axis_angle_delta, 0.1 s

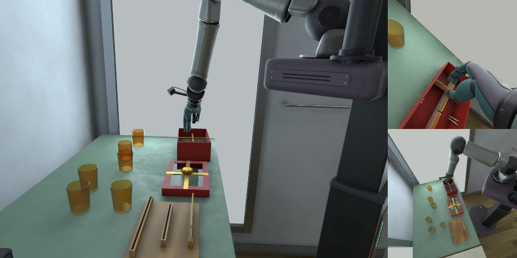R 584 35 901, -8 11 -99, 81 -57 -13, 19, tips 15 30 124, 24 64 125, 6 64 125, -10 40 66, -22 39 60. Base. Camera -215 745 1210, 70 -66 -28, -68 -74 3

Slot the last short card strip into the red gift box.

position: -0.7 0.4 2.2; rotation: -0.05 0.05 1.00 1.5; gripper: 1.9; thumb: 0.0 0.0 0.0; index: 0.0 0.0 0.0; middle: 0.0 0.0 0.0; ring: 0.0 0.0 0.0; little: 0.0 0.0 0.0
